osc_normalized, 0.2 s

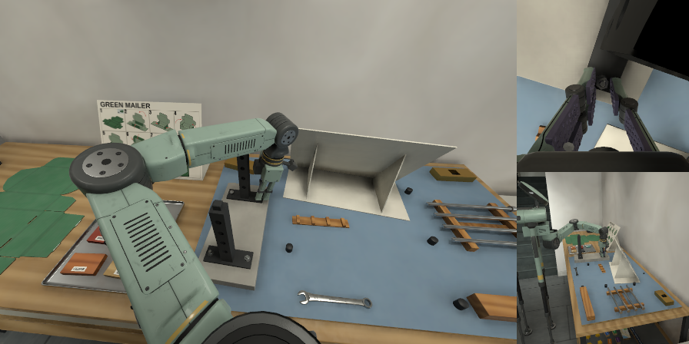R 696 7 69, 2 19 -98, 97 22 6, 17. Base. Camera 240 3 559, 75 3 -66, 3 -100 0

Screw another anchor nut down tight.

[0.011, 0.006, -0.002, -0.020, -0.121, 0.645, 0.71, 0.000, 0.000, 0.000]
